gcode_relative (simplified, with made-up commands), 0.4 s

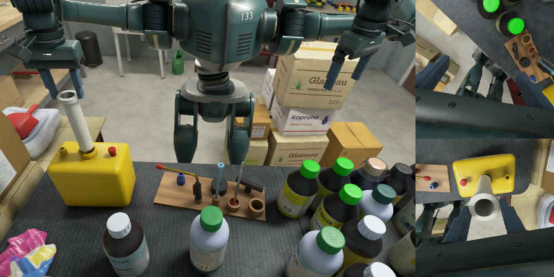R 389 -396 402, 0 -1 -100, 12 -99 1, 47. L 327 306 439, 1 0 -100, 52 -85 0, 110. Base. Camera 908 -79 731, -75 5 -66, 1 100 6

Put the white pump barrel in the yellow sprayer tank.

T1 G91 G1 X0.1 Y-1.8 Z-12.3 A0.0 B0.0 C0.0 S37.3
T2 G91 G1 X0.1 Y0.6 Z0.2
